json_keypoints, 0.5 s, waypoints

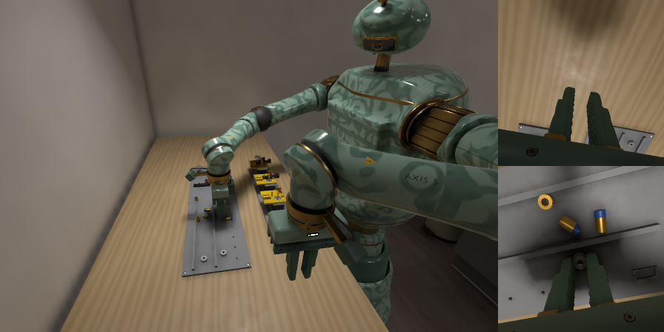R 550 23 14, 0 0 -100, 0 -100 0, 15. L 430 365 146, 0 0 -100, 100 0 0, 16. Base. Camera 567 620 495, -16 -87 -47, -99 17 1
{"right": {"points": [549.2, 22.9, 134.0, 549.7, 40.8, 14.0, 549.7, 6.1, 13.9]}, "left": {"points": [429.9, 365.3, 266.4, 447.7, 365.3, 146.3, 411.8, 365.4, 146.4]}, "base": [0.0, 0.0, 0.000]}

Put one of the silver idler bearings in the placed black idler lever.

{"right": {"points": [546.1, 20.9, 173.8, 546.4, 35.1, 53.8, 546.8, 7.9, 53.7]}, "left": {"points": [429.8, 365.2, 266.4, 447.7, 365.2, 146.4, 411.8, 365.3, 146.4]}, "base": [-0.1, 0.0, 0.000]}
